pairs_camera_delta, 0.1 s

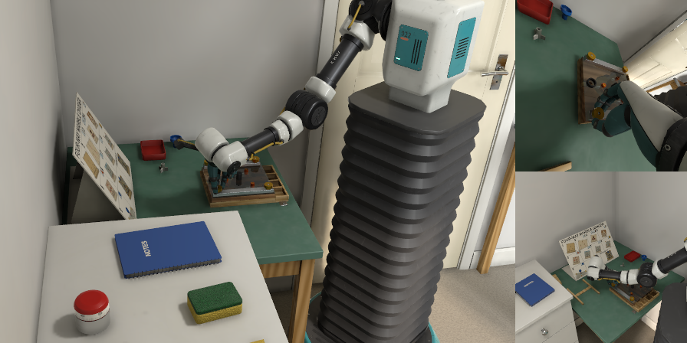R -120 46 1774, -6 87 49, 28 -46 84, 19, tips 15 29 124, 24 62 125, 6 63 126, -10 43 56, -22 42 51. Base. Camera 978, 6 -87 -49

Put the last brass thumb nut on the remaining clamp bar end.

position x=-1 y=+0 z=+0 rotation rx=+0.3 ry=-4.3 rz=-2.5 grip=-2 thumb thumb_x=+0 thumb_y=-1 thumb_z=+0 index index_x=-1 index_y=+0 index_z=+0 middle middle_x=+0 middle_y=+0 middle_z=-1 ring ring_x=+0 ring_y=+0 ring_z=+0 little little_x=+0 little_y=-1 little_z=+1 | base forward=+0 left=+0 turn_left=+0.0
